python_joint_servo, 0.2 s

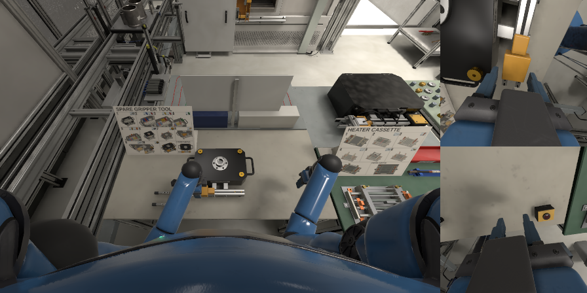R joints 33 -2 109 0 -108 -33, 366 -400 132, 0 0 -100, 0 -100 0, 40. L joints -22 -9 111 0 -102 -68, 357 104 100, 0 0 -100, -100 0 0, 65. Torso joints 845. Base. Head 0 58. Camera 100 0 906, 53 0 -85, 0 -100 0
right.servo_j([0.569, -0.029, 1.904, -0.004, -1.877, -0.570])
right.gripper.move(0.040)
left.servo_j([-0.382, -0.160, 1.937, 0.001, -1.773, -1.188])
left.gripper.move(0.065)
torso.move(0.845)
base.move(0.000, 0.000, 0.000)
head.move(-0.002, 1.012)

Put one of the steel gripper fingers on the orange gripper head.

right.servo_j([0.568, -0.029, 1.905, -0.005, -1.877, -0.569])
left.servo_j([-0.248, -0.182, 2.018, 0.000, -1.835, -1.322])
left.gripper.move(0.034)
head.move(0.000, 1.013)
